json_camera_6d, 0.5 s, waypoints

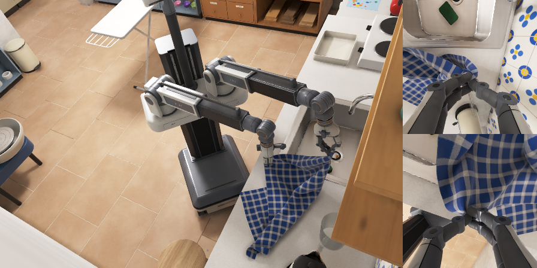R 319 132 1518, 19 62 76, -4 78 -63, 0, tips 0 -5 144, 12 3 146, -12 3 146. L 528 63 1305, 33 74 59, 79 12 -60, 0, tips 0 7 145, 12 -4 146, -12 -4 147. Camera 2336, -17 -60 -78
{"right": {"position": [0.319, 0.132, 1.518], "rotation": [0.980, -0.088, -0.177, -0.044, 0.777, -0.628], "gripper": 0.000, "thumb": [0.000, -0.005, 0.144], "index": [0.012, 0.003, 0.146], "middle": [-0.012, 0.003, 0.146]}, "left": {"position": [0.528, 0.063, 1.305], "rotation": [0.509, -0.666, 0.545, 0.793, 0.117, -0.598], "gripper": 0.000, "thumb": [0.000, 0.007, 0.145], "index": [0.012, -0.004, 0.146], "middle": [-0.012, -0.004, 0.147]}}

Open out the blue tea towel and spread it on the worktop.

{"right": {"position": [0.242, 0.115, 1.433], "rotation": [0.964, -0.211, -0.159, 0.036, 0.700, -0.713], "gripper": 0.000, "thumb": [0.000, 0.022, 0.126], "index": [0.012, -0.020, 0.133], "middle": [-0.012, -0.019, 0.133]}, "left": {"position": [0.503, 0.040, 1.259], "rotation": [0.549, -0.605, 0.577, 0.728, 0.007, -0.685], "gripper": 0.000, "thumb": [0.000, -0.021, 0.126], "index": [0.012, 0.019, 0.133], "middle": [-0.012, 0.021, 0.133]}}
